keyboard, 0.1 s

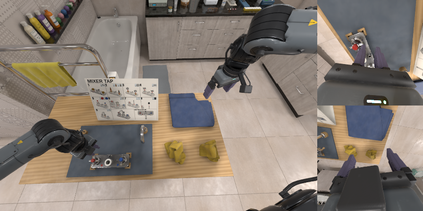R 256 431 310, 0 100 0, 94 0 35, 94. L -340 665 102, 0 100 0, 47 0 88, 28. Base. Camera 1636, 0 87 49, 100 0 0

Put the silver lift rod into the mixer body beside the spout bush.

L> a20 r2 w17
